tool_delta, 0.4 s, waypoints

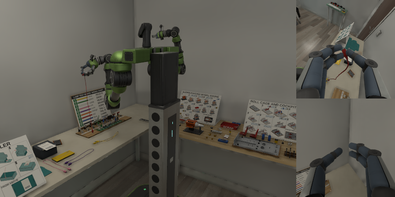R 68 -18 2156, -44 13 89, 89 -8 45, 15, tips 0 -16 145, 12 16 147, -12 15 147. L -460 235 1574, -39 46 -80, -92 -24 31, 6, tips 0 9 145, 12 -17 146, -12 -10 145. Base. Camera 804, 0 26 97, 100 1 0

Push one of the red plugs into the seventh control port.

R500501500500500500500 L400552603500500500494t500489495i500500500m500520490 B500500500
